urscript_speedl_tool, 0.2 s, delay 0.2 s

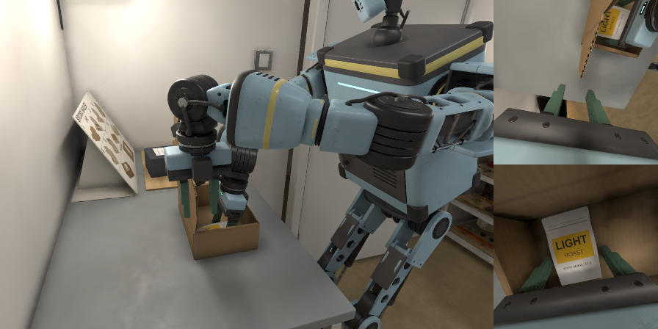R -42 482 715, -20 98 -5, -33 -2 94, 92. L -72 310 529, 3 100 1, 94 -3 33, 40. Base. Camera 1301, 2 38 93, 100 -5 0

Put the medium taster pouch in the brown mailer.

speedl(in_tool([0.023, 0.099, -0.210, 0.00, 0.00, 0.00]), a=5) # right
rq_move(42) # right
speedl(in_tool([0.000, 0.000, 0.000, 0.00, 0.00, 0.00]), a=5) # left
rq_move(162) # left
set_base([0.000, 0.000, 0.00])
